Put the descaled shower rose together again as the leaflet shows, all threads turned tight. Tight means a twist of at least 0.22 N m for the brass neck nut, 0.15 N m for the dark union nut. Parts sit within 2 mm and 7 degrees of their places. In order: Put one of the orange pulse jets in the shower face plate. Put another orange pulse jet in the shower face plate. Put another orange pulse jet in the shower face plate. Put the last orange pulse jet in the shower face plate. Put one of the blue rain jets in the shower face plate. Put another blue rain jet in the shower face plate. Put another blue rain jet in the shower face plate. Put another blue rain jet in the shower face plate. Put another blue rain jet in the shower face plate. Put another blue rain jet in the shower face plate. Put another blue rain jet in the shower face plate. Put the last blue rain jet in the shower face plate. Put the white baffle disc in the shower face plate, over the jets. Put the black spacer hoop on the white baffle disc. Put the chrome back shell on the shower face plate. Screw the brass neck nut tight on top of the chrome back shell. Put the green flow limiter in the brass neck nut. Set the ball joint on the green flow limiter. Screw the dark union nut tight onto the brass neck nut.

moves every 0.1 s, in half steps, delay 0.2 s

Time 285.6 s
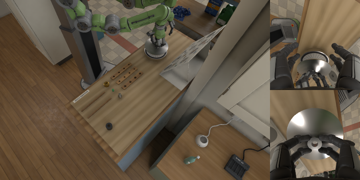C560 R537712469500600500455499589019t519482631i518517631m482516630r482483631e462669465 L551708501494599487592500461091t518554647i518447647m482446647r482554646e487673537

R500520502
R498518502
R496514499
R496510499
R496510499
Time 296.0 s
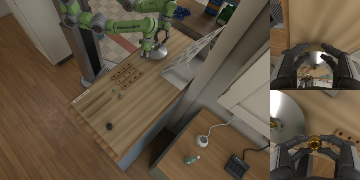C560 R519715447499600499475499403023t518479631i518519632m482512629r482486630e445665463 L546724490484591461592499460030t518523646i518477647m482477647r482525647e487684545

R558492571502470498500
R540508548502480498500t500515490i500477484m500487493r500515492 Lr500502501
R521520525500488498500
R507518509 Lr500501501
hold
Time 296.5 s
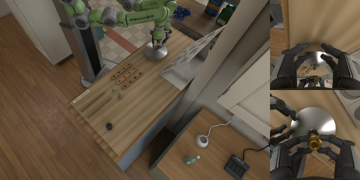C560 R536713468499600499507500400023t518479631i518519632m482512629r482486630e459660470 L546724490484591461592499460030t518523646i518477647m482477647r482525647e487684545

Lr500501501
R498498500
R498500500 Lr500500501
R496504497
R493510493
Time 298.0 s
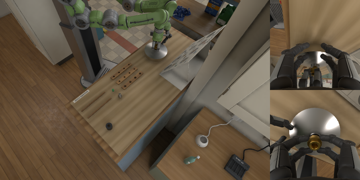C560 R536719469500600500470500405024t518479631i518519631m482512630r482487630e459665470 L546724490484590461592499460030t518523646i518477647m482475647r482524647e487684545

R500502500500616500500 Lr500497499
R500502500500616500500 Lr500497499
R500502498500618500500
R500502498502618500500
R500502498502616500500i499476483m499489494r499513492
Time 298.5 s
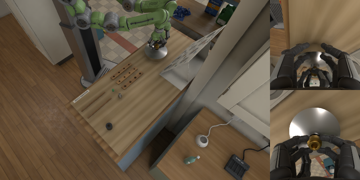C560 R537719469501600500402500478024t518479631i518519631m482512630r482487630e460670471 L546724490484590461592499460030t518523646i518477647m482477647r482523647e487684545

R501502496500616500500
R501502496500616500500
R499502496500616500500
R499502496500616500500
R499502496500616500500
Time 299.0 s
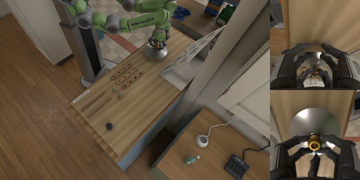C560 R537719469500600500433501575024t518479631i518519631m482512630r482487630e462674471 L546724490484590461592500460030t518523646i518477647m482477646r482522646e487684545

R497502495502616500500
R497502495502616498500i499476483m499489495r499513492 Lr500499501
R497502495500616500500
R494502497500616500500 Lr500500501
R494502497500616500500
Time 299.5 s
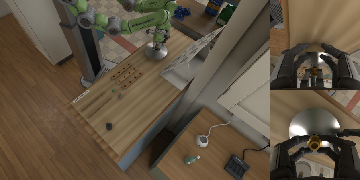C560 R538719469500600500522500598024t518479630i518519631m482512630r482487630e463677470 L546724490483590461592500460030t518523646i518477647m482477646r482522646e487684545

R494502497500616500500
R494502499500616500500
R494502499500614500500
R494502499500604500500
R496502499500586500500 Lr500501500
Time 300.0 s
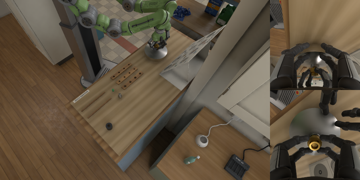C560 R537719468500600500596500529024t518479630i518519631m482512630r482487630e464680470 L546724490484590461592499461030t518523646i518477647m482477646r482522647e487684545

R496502499500552500500
Ri499475483m499490496r499513493
Lr500501501
R498502500500500500500i499475483m499490496r499513493
Ri499475482m499490495r499513492
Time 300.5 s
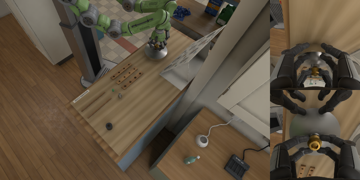C560 R537719468500600500591500458024t518479630i518519631m482512630r482487630e464682470 L546724490484590461592500460030t518523646i518477647m482477646r482523646e487684545

Rt500516490i499475483m499490496r499513493
Rt500512493i499480488m499492497r499510495
R498498500t500504498i500493497m500497499r500504498
R498496500500494500500t500499500i500501500m500501500r500499500
R498496500500468500500
R498496500500438500500t500498500i500502500m500502500r500498500
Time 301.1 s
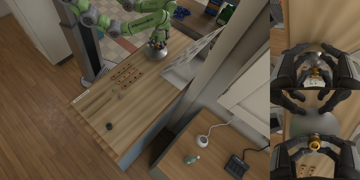C560 R537719468500600500590500457024t518479631i518519631m482512630r482487631e464682470 L546724490484590461592500460030t518523646i518477647m482477646r482523646e487684545

R496498501500410500500t500497500i500503500m500503500r500498500
R496498501500394500500t500494501i500505500m500508500r500493500
R498500500500386500500t500497500i500506499m500512500r500492500 Lr500502501
R498498500500384500500t500501500i500503499m500512500
R498498500500384500500i500499499m500506500
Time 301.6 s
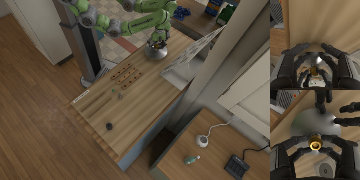C560 R537719468500600500596500526034t518474631i518524631m482518630r482481631e463681470 L546724490484590461592500460030t518523646i518477647m482477646r482522646e487684545

R498498500500384500500i500498500m500501501
R498500500500384500500m500498500
R498500500500384500500m500498500e498480500 Le502502498
R496498497500386500500 Lr500503502
R496498497500386500500
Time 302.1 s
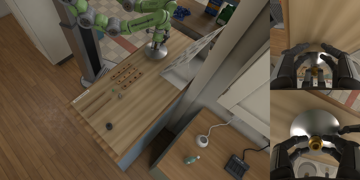C560 R537719468500600500524500597033t518476631i518524631m482525631r482477631e463678470 L546724490484590461592500460030t518523646i518477647m482477646r482523646e487684545

R496500499500384500500
R498498500500384500500
R498498500500384500500 Lr500503501
R498500500500384500500
R498498500500386500500
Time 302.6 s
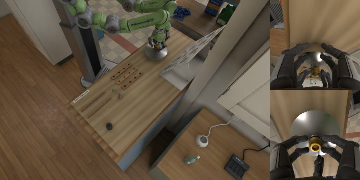C560 R537719468500600500427500569033t518476631i518524631m482524630r482477631e461673470 L546724490484590461592499460030t518523646i518477647m482477646r482523647e487684545

R498498500500386500500
R498498498500384498500
R498500500500384498500
R498500500500384500500
R498500500500384500500 Lr500504501
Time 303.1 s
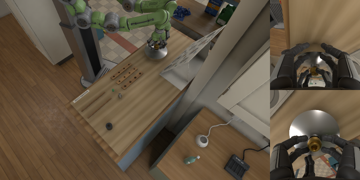C560 R537718468500600500404500471033t518476631i518524631m482524630r482476631e461669470 L546724490484590461592500460030t518523646i518477647m482477646r482523647e487684545

R498498498500386500500
R498498498500388500500
R498498500500396500500
R498498500500412500500
R498500500500448500500e500484500 Le502502498
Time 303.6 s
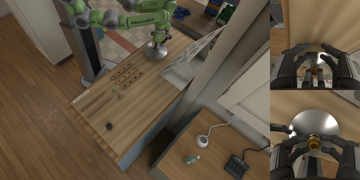C560 R537719468500600500477500403033t518476631i518524631m482524630r482476631e460665470 L546724490483590461592500460030t518523646i518477647m482477646r482523646e487684545

hold
R496500499500498500500
hold
Rt500503500i500497500m500497500r500503500
R500500500t500505500i500495500m500495500r500505500
R500502502i500495500m500495500r500505500
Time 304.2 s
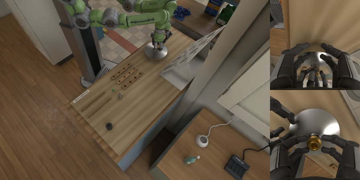C560 R537719468500600499509499400033t518476631i518524631m482524630r482476631e460662470 L546724490483590461592500460030t518523646i518477647m482477646r482523646e487685545

Rt500498500i500495500m500495500r500505500
R498500500500504498500i500495500m500495500r500505500
R498500500500530498500i500495500m500495500r500500499 Lr500504502
R498500500500560500500t500501499i500499499m500499499r500502499
R498500500500588500500t500507497i500492495m500493496r500509495
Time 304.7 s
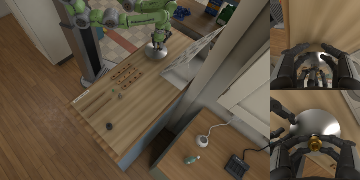C560 R537719468500600499507499400025t518477631i518518631m482518631r482482631e460662470 L546724490483590461592500460030t518523646i518477647m482477646r482523646e487685545

R498498500500606500500t500512495i500485491m500486492r500517492
R498498500500614500500t500513494i500480488m500482489r500521488
R498498498500616500500
R498498498500616498500
R498498498500616498500
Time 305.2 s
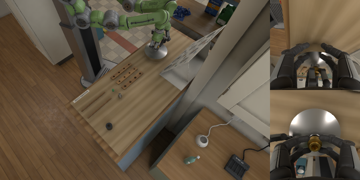C560 R537719469500600500434500425022t518480630i518518631m482516630r482483631e460666470 L546724490484590461592500460030t518523646i518477647m482477646r482523647e487685545

R498498498500616500500
R498498498500616502500
R498498498500616500500
R498498498500616500500
R496498497500616500500 Lr500504501
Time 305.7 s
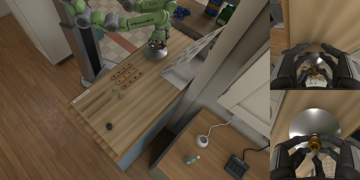C560 R537719469500600500402500521022t518480630i518518631m482516630r482483631e461671470 L546724490483590461592499460030t518523646i518477647m482477646r482523647e487685545

R496498497500616500500
R496498497500616500500
R496498497502616500500
R496498497502616500500
R496498497500616500500
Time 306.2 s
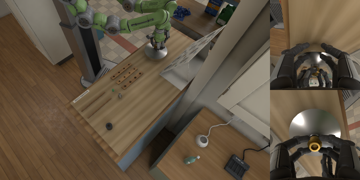C560 R537719469500600499470501595022t518480630i518518631m482516630r482483631e462675470 L546724490483590461592500460030t518523646i518477647m482477646r482522646e487685545

R496498497500616500500
R496498499500616498500 Lr500505501
R496498499500616498500
R496498499500614500500 Lr500505502
R496498499500614500500 Lr500505502
